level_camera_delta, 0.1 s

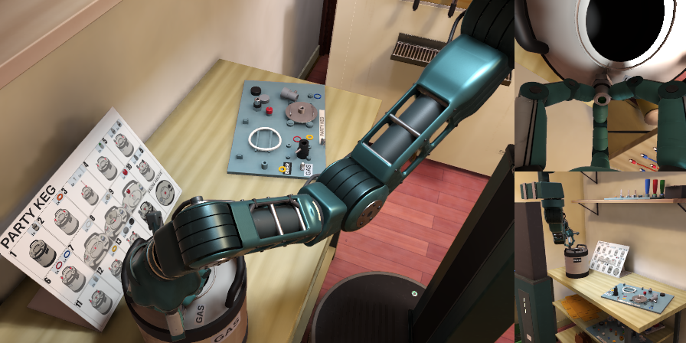R -124 653 309, 0 100 0, 97 0 -24, 15, tips 0 -15 137, 18 11 137, -9 5 137. Base. Camera 1705, 0 73 68, 100 0 0

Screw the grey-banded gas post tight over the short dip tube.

R501500501501560500485t500508495i492495495m506496494 B500500500
